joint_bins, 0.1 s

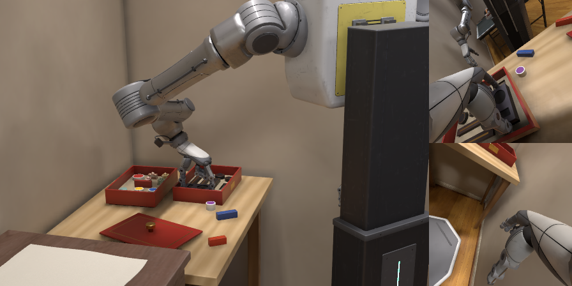R joints -38 26 -30 122 -1 -47 9, 225 -245 766, -12 -6 -99, 93 35 -13, 104, tips 9 -10 133, 25 112 135, 7 113 135, -11 113 131. L joints 39 46 -61 94 94 -74 -91, 486 208 839, 2 1 -100, 69 73 2, 57, tips 11 -2 134, 17 -100 136, 7 -49 67, -11 -47 60. Torso joints 883. Base. Camera -1106 1040 1519, 83 -47 -29, -50 -87 -2

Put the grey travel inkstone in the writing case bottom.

128 128 128 128 128 128 128 255 128 128 128 128 128 128 128 128 128 128 128 128 128 128 128 128 128 128 128 102 128 128 128 128 128 128 128 128 128 128 128 128 128 128 128 128
